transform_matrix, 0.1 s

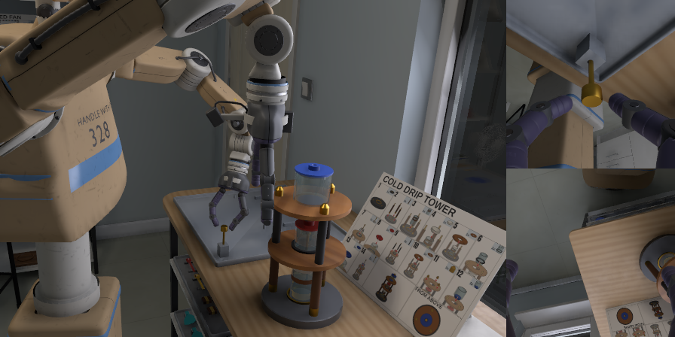R 366 -183 410, 0 0 -100, 0 100 0, 126, tips 0 -74 146, 0 74 147. L 340 346 105, -23 -37 -90, 87 -49 -2, 32, tips 0 24 146, 0 -24 147. Base. Camera 274 -857 687, 11 94 -33, 99 -10 5
right matrix: -1.000 0.000 -0.002 0.366 0.000 1.000 -0.001 -0.183 0.002 -0.001 -1.000 0.410; gripper: 0.126; thumb: 0.000 -0.074 0.146; index: 0.000 0.074 0.147
left matrix: 0.430 0.873 -0.229 0.340 0.790 -0.487 -0.373 0.346 -0.438 -0.021 -0.899 0.105; gripper: 0.032; thumb: 0.000 0.024 0.146; index: 0.000 -0.024 0.147
base: 0.000 0.000 0.000

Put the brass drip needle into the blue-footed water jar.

right matrix: -1.000 0.000 -0.002 0.366 0.000 1.000 0.000 -0.183 0.002 0.000 -1.000 0.410
left matrix: 0.431 0.874 -0.225 0.340 0.791 -0.486 -0.372 0.346 -0.434 -0.018 -0.901 0.098; gripper: 0.023; thumb: 0.000 0.021 0.146; index: 0.000 -0.019 0.147
